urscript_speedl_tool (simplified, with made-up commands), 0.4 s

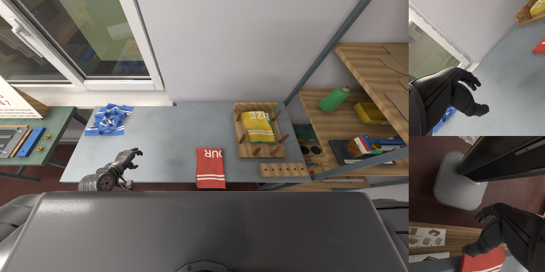R 101 763 44, 4 70 71, -52 63 -58, 60, tips 13 3 105, 20 75 105, 6 76 105, -8 34 55, -18 33 50. L -303 599 195, 3 98 21, -13 21 -97, 41, tips 12 -12 105, 20 -66 106, 5 -66 105, -8 -34 56, -18 -33 50. Base. Head 0 62. Camera 760, 0 88 47, 100 0 0

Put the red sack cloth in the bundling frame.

right: speedl(in_tool([-0.121, 0.006, -0.051, 0.73, -0.29, -0.80]), a=5)
right: rq_move(65)
right: set_thumb([0.000, 0.000, 0.000])
right: set_index([0.000, 0.000, 0.000])
right: set_middle([0.000, 0.000, 0.000])
right: set_ring([0.000, 0.000, 0.000])
right: set_little([0.000, 0.000, 0.000])
left: speedl(in_tool([-0.001, 0.001, 0.000, 0.00, 0.00, 0.00]), a=5)
left: rq_move(125)
left: set_thumb([0.000, 0.000, 0.000])
left: set_index([0.000, 0.000, 0.000])
left: set_middle([0.000, 0.000, 0.000])
left: set_ring([0.000, 0.000, 0.000])
left: set_little([0.000, 0.000, 0.000])
set_base([0.000, 0.000, 0.000])
set_head([0.00, 0.00])
